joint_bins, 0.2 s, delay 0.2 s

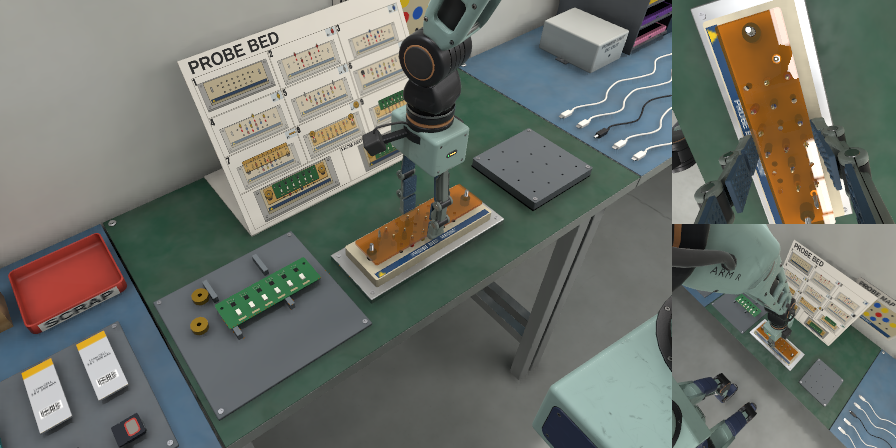R joints 8 41 11 116 -18 25 -76, 462 8 65, 0 -1 -100, 100 6 0, 55. Torso joints 426. Base. Camera -8 411 690, 61 -32 -72, -51 -86 -5

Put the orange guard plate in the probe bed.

128 128 128 128 128 128 128 129 128 128 128 128
